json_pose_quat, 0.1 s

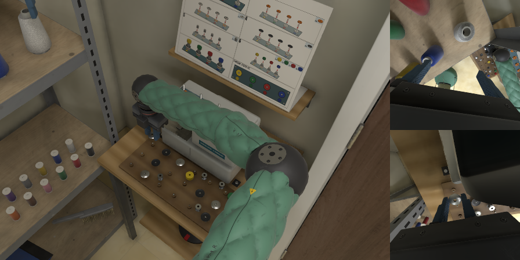R 921 -299 781, 1 0 -100, -66 -75 -1, 29. L 902 -9 1260, 0 0 -100, 0 -100 0, 110. Camera 178 -373 1715, 63 -6 -78, -7 -100 2
{"right": {"position": [0.921, -0.299, 0.781], "rotation": [0.002, -0.935, 0.355, -0.002], "gripper": 0.029}, "left": {"position": [0.902, -0.009, 1.260], "rotation": [0.001, -1.000, 0.000, 0.000], "gripper": 0.110}}

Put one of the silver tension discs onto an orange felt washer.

{"right": {"position": [0.915, -0.303, 0.834], "rotation": [0.002, -0.935, 0.354, -0.001], "gripper": 0.027}, "left": {"position": [0.901, -0.009, 1.260], "rotation": [0.000, -1.000, 0.000, 0.000]}}
